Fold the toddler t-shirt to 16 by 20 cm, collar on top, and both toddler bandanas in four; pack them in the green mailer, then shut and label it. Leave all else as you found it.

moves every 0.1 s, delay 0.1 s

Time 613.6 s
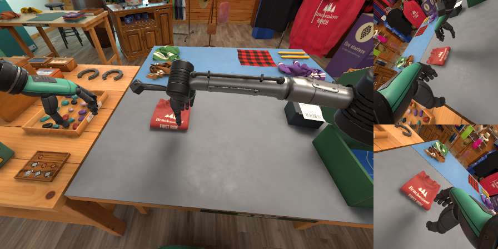C546 R494590351501600500501500600058t515510624i521583626m504583625r487584622l472586609e572535294 L426573330500600500428500431060t515491624i521416625m504415625r487415621l472413609e375534238 E506540

hold
hold
L500500500
hold
hold
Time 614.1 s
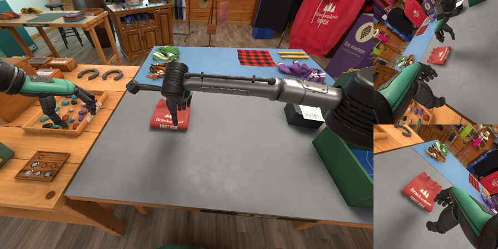C546 R493590351500600500502500600058t515510624i521583626m504583625r487584622l472586609e573535294 L426573330500600500428500430060t515491624i521416625m504415625r487415621l472413609e375534238 E506540

L499500500
hold
hold
L500500500
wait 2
R496503503501501500500t500503500i500499500r500498500l500498500
R492507507t501509500i500496500m500498500
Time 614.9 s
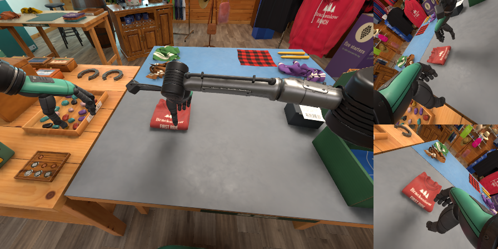C546 R493590351500600500502500600058t515511624i521583626m504583625r487584622l472585609e572535294 L425573330500600500428500430060t515491624i521416625m504415625r487415621l472413609e375534238 E506540

R488511509502501500500t500503500i500499500m500499500l500499500
R486512511t500499500i500499500m500498500
R485515511502501500500
R486517511502501500500
R487519510503501500500
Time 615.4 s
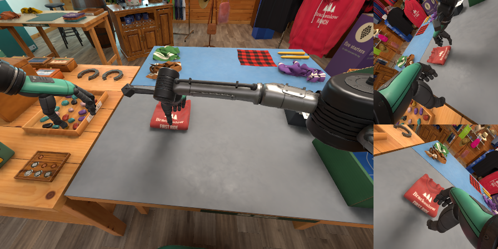C546 R487596356500600502504498600053t515513624i521581626m504581625r487582622l472584609e563539295 L425573330500600500428500430060t515491624i521416625m504415625r487415621l472413609e375534238 E506540

R488520509503501500500
R491521507503501500500
R494522505503501500500
R497523504
R498523503e493518496
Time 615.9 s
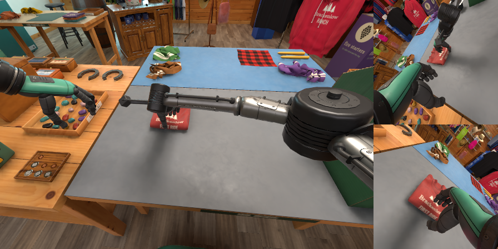C546 R482608361501600507505493600054t515513624i521581626m504581625r487582622l472584609e556545294 L425573330500600500428500430060t515491624i521416625m504415625r487415621l472413609e375534238 E506540

R499521503e495522494
R498520501e495523493
R499518501e496519494
R500516500e497514495
R500509500e499508497
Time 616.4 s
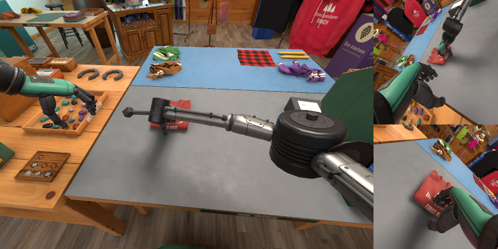C546 R481617362500600507505493600054t515513624i521581626m504581625r487582622l472584609e553555292 L425573330500600500428500430060t515491624i521416625m504415625r487415621l472413609e375534238 E506540

hold
hold
hold
hold
R501503501t500503500i500497500m500498501r500497500l500497500
R501503502t500505500i500495500m500496500r500495500l500495500
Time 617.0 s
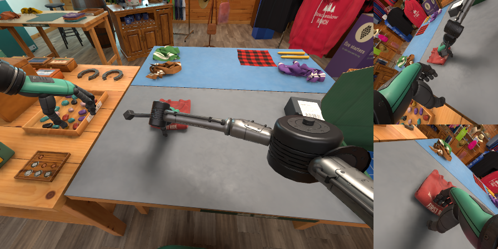C546 R481618362500600508505492600053t515513624i521581625m504581625r487582622l472584609e553555291 L425573330500600500428500430060t515491624i521416625m504415625r487415621l472413609e375534238 E506540

R501503503i500495500m500495500r500495500l500495500
R501503503t500504500i500495500m500495500r500495500l500495500
R501503503t500504500i500495500m500496500r500495500l500495500
R501503502i500495500m500496500r500495500l500495500
R500503502t500504500i500495500m500496501r500495500l500495500
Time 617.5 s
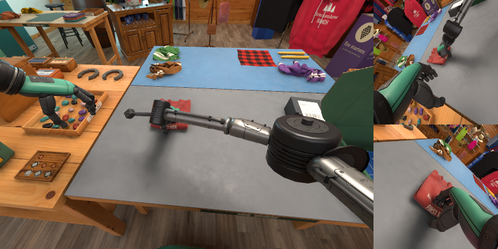C546 R482618364501600508505492600039t515520624i521574625m504574625r488574622l472575609e552555291 L425573330500600500428500430060t515491624i521416625m504415625r487415621l472413609e375534238 E506540

R500504503t500504500i500495500m500496501r500495500l500495500
R501504503t500504500i500495500m500496500r500495500l500495500
R501504502t500504500i500495500m500495500r500495500l500495500
R501504502t500504500i500495500m500496500r500495500l500495500
R501504502t500504500i500495500m500496501r500495500l500495500
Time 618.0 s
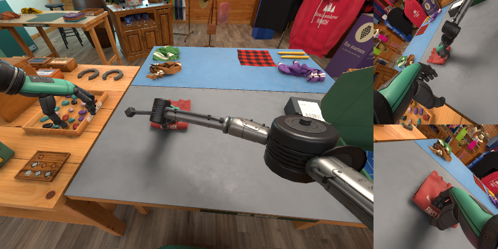C546 R482618365500600508505492600027t515525624i521567625m504567625r488566622l472567609e551555291 L425573330500600500428500430060t515491624i521416625m504415625r487415621l472413609e375534238 E506540

R501504502t500504500i500495500m500496501r500495500l500495500
R501504502t500504500i500495500m500496500r500495500l500495500
R501504502t500504500i500495500m500495500r500494500l500495500
R501504502t500504500i500495500m500495500r500494500l500495500
R501504503t500505500i500494500r500494500l501495500
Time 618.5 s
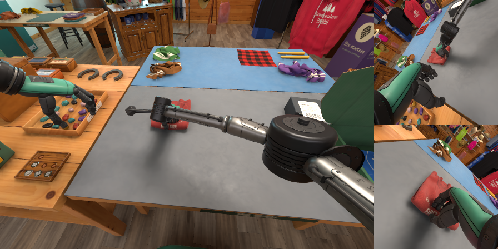C546 R482618367500600508505492600017t515530624i521561626m504561625r488559622l472560609e550555291 L425573330500600500428500430060t515491624i521416625m504415625r487415621l472413609e375534238 E506540

Rt500505500i500494500m500496500r500494500l501495500
R501505501t500506500i500494500m500496501r500494500l500495500
Rt499506500i500493500m500496501r500494499l500495500
Rt499506500i500492499m500495500r500494499l500495500
Rt499507500i500497499m500494500
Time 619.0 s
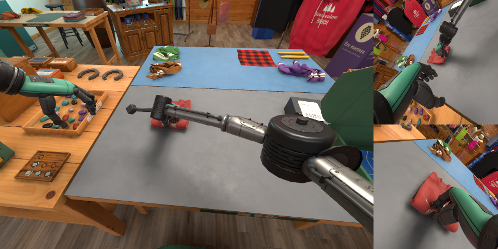C546 R482617368500600508505492600005t515535626i521554627m504555626r487549622l472551609e550555291 L425573330500600500428500430060t515491624i521416625m504415625r487415621l472413609e375534238 E506540

Rt500504499m500494500
Ri500499499m500494499
Rt501517495i500491497m500497498
Rt502527491i499486495m500495497
Rt503535486i498483493m501494496
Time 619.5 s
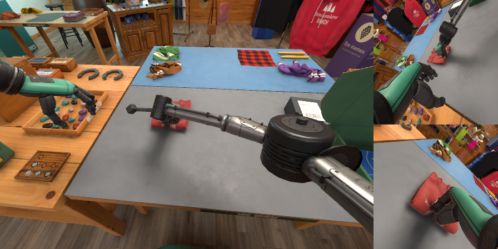C546 R482618368500600508505492600001t516535626i522551626m504552625r487547621l472549609e550555291 L425573330500600500428500430060t515491624i521416625m504415625r487415621l472413609e375534238 E506540

hold
R500505499
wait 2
R500501499
R500496499
R501491500
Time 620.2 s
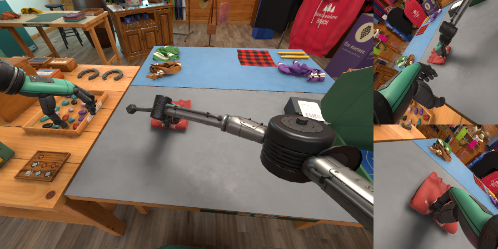C546 R482617367500600507505493600000t515536626i524550626m505552625r487547621l472549609e550554291 L425573330500600500428500430060t515491624i521416625m504415625r487415621l472413609e375534238 E506540

R501486501
R501482502
R501480502
R502479502
R503480502499499500500
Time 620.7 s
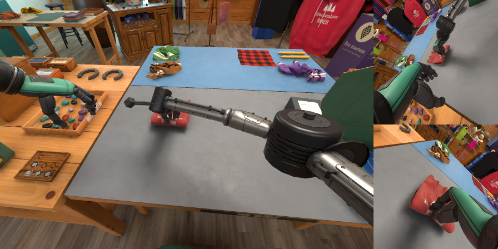C546 R482609368500600507505493600000t514537626i524550626m505552625r487547621l472549609e552551293 L425573330500600500428500430060t515491624i521416625m504415625r487415621l472413609e375534238 E506540

R503481502e505488503
R503483502499499500500
R502485501499499500500
R502488501
hold
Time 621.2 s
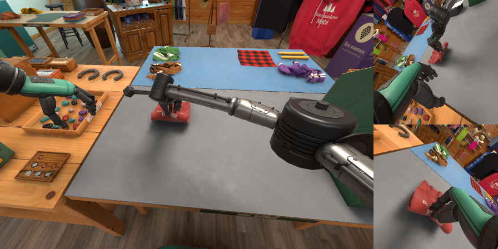C546 R484601369500600506504494600000t514537626i524550626m505552625r487547621l472549609e554547294 L425573330500600500428500430060t515491624i521416625m504415625r487415621l472413609e375534238 E506540

hold
hold
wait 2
R501494500
R501488502500499500500
R502484503499499500500
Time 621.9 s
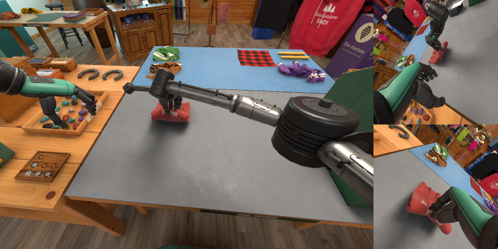C546 R484598369500600505503495600000t514537626i524550626m505552625r487547621l472549609e555546294 L425573330500600500428500430060t515491624i521416625m504415625r487415621l472413609e375534238 E506540

R502483502499499500500
R503481502
R503480502500499500500
R503479501499499500500
R504477501499498500500
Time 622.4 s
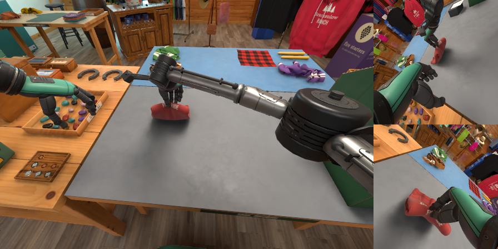C546 R485589370500600504501496600000t514537626i524550626m505552625r487547621l472549609e556542295 L425573330500600500428500430060t515491624i521416625m504415625r487415621l472413609e375534238 E506540

R505476500499498500500
R505475499499496500500e508487502
R505473498499495500500e510485502
R506472497499493500500
R507471496499493500500
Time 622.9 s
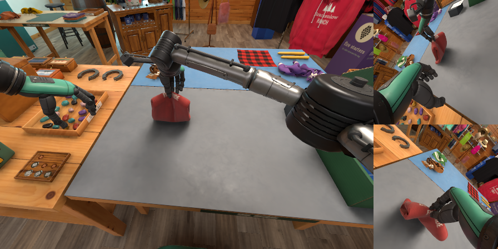C546 R488576370500600503494497600000t514537626i524550626m505552625r487547621l472549609e560536296 L425573330500600500428500430060t515491624i521416625m504415625r487415621l472413609e375534238 E506540

R508469495499492500500
R509469493499492500500
R509470492499492499500
R509473491498492499500
R509475491498491500500
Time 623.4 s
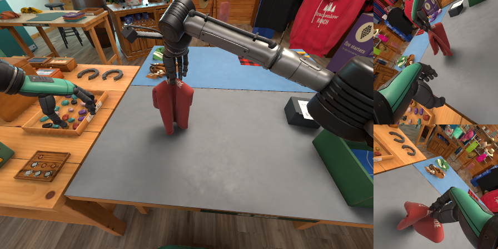C546 R491562367500600501482499598000t514537626i524550626m505552625r487547621l472549609e567531295 L425573330500600500428500430060t515491624i521416625m504415625r487415621l472413609e375534238 E506540

R510477490499489500500
R511478490500487500500
R512480489499485500500
R513481488499485500500e519494495
R513482487500485500500
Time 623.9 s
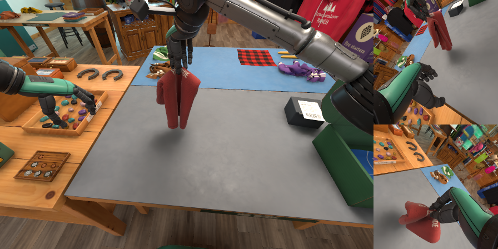C546 R497551361500600500461500592000t515537626i524550626m505552625r487547621l472549609e575528294 L425573330500600500428500430060t515491624i521416625m504415625r487415621l472413609e375533238 E506540

R513483486500485500500
R513485485499485500500
R513485485499485500500
R513487486499485500500
R513488486500485500500
